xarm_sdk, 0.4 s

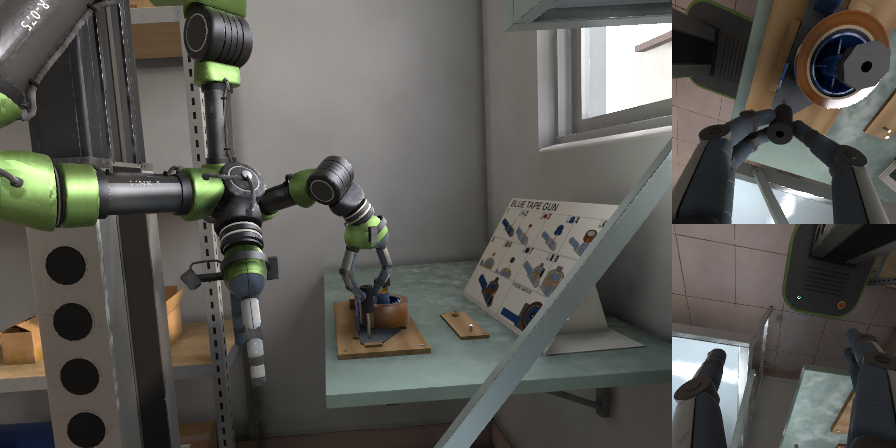R 182 -220 107, 0 0 -100, -26 96 0, 126, tips 0 -75 146, 12 74 147, -12 74 147. L 376 36 118, -3 -1 -100, 96 27 -3, 16, tips 0 16 145, 12 -17 146, -12 -18 146. Base. Camera 297 -811 338, 3 99 -10, 100 -3 -6
right.set_servo_cartesian([181.8, -220.2, 106.6, 180.0, 0.1, -164.7])
right.set_gripper_position(850)
right.move_thumb(0.0, -74.9, 145.6)
right.move_index(11.5, 73.6, 146.7)
right.move_middle(-11.5, 73.6, 146.7)
left.set_servo_cartesian([375.5, 36.3, 117.7, -178.4, 0.0, 105.8])
left.set_gripper_position(107)
left.move_thumb(0.0, 15.6, 145.3)
left.move_index(11.5, -17.4, 146.3)
left.move_middle(-11.5, -17.5, 146.4)
base.move(0.0, 0.0, 0.0)

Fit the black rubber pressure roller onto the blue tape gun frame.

right.set_servo_cartesian([181.7, -220.3, 106.6, 180.0, 0.0, -164.7])
left.set_servo_cartesian([376.8, 37.0, 89.8, -177.1, 0.3, 105.8])
left.set_gripper_position(4)
left.move_thumb(0.0, 7.7, 142.0)
left.move_index(11.5, -11.0, 144.1)
left.move_middle(-11.5, -11.2, 144.2)
base.move(-0.1, 0.0, 0.0)
